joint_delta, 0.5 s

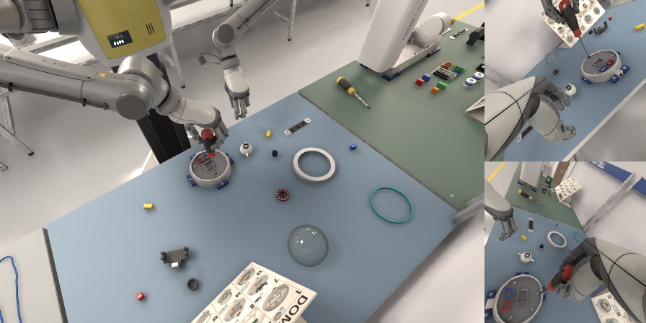R joints 103 48 -106 98 -81 27 -166, 590 4 209, 0 1 -100, 57 82 1, 26, tips 15 28 134, 25 70 136, 7 71 135, -11 65 132. L joints 86 67 -104 142 -148 65 -79, 432 192 94, 0 0 -100, -98 20 0, 42, tips 14 -22 134, 26 -80 135, 7 -80 135, -11 -44 71. Torso joints 780. Base. Camera 1014 -154 705, -50 31 -81, 57 82 -4

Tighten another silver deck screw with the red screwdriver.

R492501502499500492497485t493518495i499488496m500494498 L500500500500500500500499t500500500i500500500m500500500r500500500 B500500500
